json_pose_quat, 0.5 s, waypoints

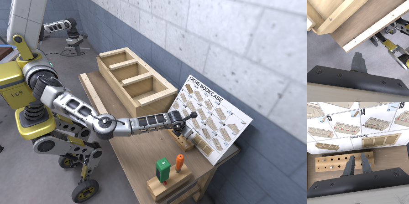R 538 -597 85, 50 1 -87, 0 -100 -1, 20. L 330 298 252, -1 0 -100, -82 -57 1, 0. Base. Camera 52 -939 810, 46 59 -66, 79 -61 1
{"right": {"position": [0.538, -0.597, 0.085], "rotation": [0.003, -0.966, 0.000, -0.257], "gripper": 0.020}, "left": {"position": [0.330, 0.298, 0.252], "rotation": [0.002, 0.887, -0.461, -0.003], "gripper": 0.000}, "base": [0.000, 0.000, 0.000]}

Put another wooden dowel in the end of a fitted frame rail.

{"right": {"position": [0.538, -0.604, 0.075], "rotation": [-0.003, -0.966, -0.005, -0.258]}, "left": {"rotation": [0.002, 0.885, -0.465, -0.003]}}
